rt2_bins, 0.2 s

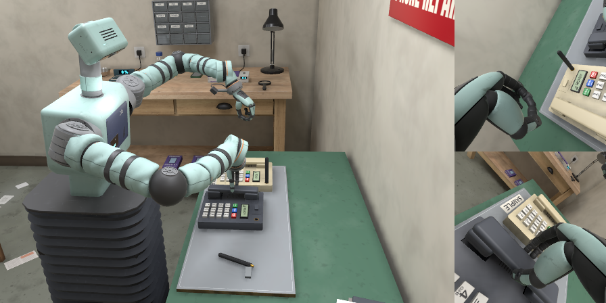R 466 0 79, -1 -3 -100, 0 100 -3, 30, tips 14 18 104, 18 60 105, 3 60 105. L 496 254 214, 0 0 -100, -91 42 0, 0, tips 14 -34 90, 17 -43 91, 6 -37 57. Base. Camera 578 -1141 756, -10 90 -43, 99 10 -3

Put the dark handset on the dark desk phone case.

0 128 128 128 128 128 128 207 127 128 128 128 128 128 128 128 128 128 128 128 128 128 128 255 128 128 128 128 128 128 128 128 128 128 128 128
